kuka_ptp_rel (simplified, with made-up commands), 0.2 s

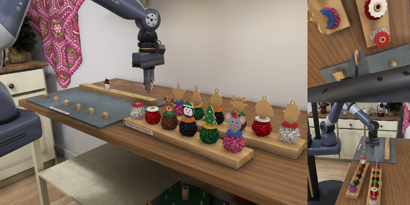R joints 43 42 77 1 60 -115, 424 -341 124, 0 1 -100, -95 32 0, 2. Torso joints 518. Base. Camera -411 -767 348, 86 42 -29, 43 -90 -3

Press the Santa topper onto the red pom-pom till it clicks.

PTP_REL {A1 4.16, A2 -1.62, A3 1.82, A4 0.38, A5 -0.17, A6 -3.91}
GRIP(0.2)
